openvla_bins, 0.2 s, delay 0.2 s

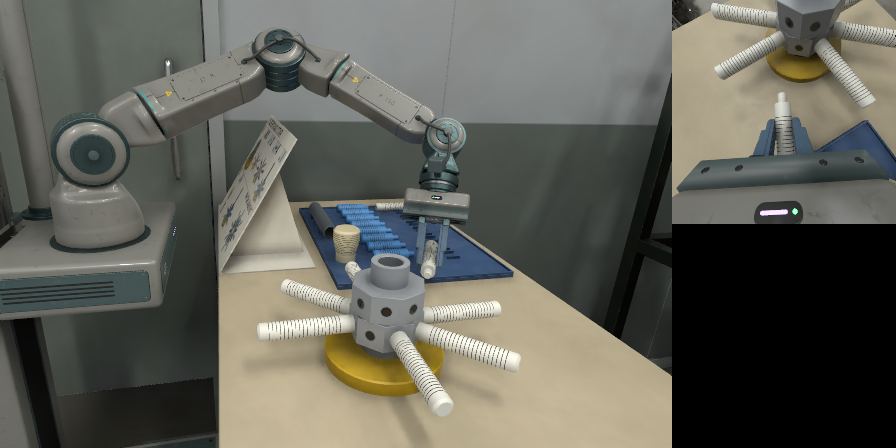R 163 63 781, -16 96 -21, -97 -12 21, 23. Base. Camera 391, 4 -94 -33

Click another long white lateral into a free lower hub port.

119 136 114 127 145 135 1 128 128 128
